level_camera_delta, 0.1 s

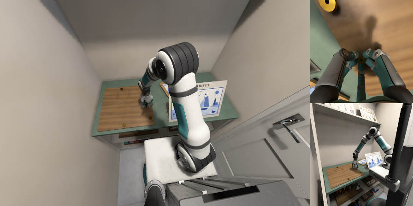R -67 748 489, 0 100 0, -43 0 90, 21, tips 0 -18 147, 18 -5 147, 11 15 147, -10 14 147, -18 -6 146. Base. Head -8 56. Camera 778, 0 83 56, 100 0 0

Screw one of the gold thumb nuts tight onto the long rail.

R511479508500502500485t500509496i487503493m492489494r507491494l510504494 B500500500 E500500
